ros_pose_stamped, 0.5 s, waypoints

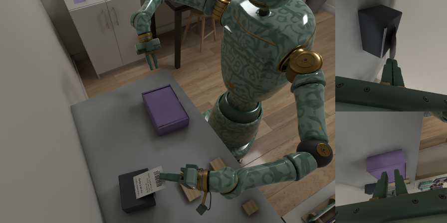R 521 -174 133, 6 63 -77, -100 9 1, 16. L 715 311 116, 75 -60 -28, 30 -7 95, 0. Base. Camera 781 512 799, -24 -52 -82, -89 46 -3
right_pose: {position: {x: 0.5210, y: -0.1739, z: 0.1326}, orientation: {x: -0.633, y: 0.697, z: 0.229, w: 0.248}}
right_gripper: {position: 0.0157}
left_pose: {position: {x: 0.7152, y: 0.3110, z: 0.1159}, orientation: {x: 0.695, y: 0.394, z: 0.225, w: 0.558}}
left_gripper: {position: 0.0002}
base: {forward: 0.0000, left: 0.0000, turn_left: 0.000}

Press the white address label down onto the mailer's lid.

right_pose: {position: {x: 0.5212, y: -0.1745, z: 0.1321}, orientation: {x: -0.632, y: 0.697, z: 0.229, w: 0.248}}
left_pose: {position: {x: 0.6752, y: 0.2769, z: 0.1389}, orientation: {x: 0.697, y: 0.394, z: 0.223, w: 0.556}}
left_gripper: {position: 0.0003}
base: {forward: 0.0001, left: 0.0000, turn_left: 0.000}
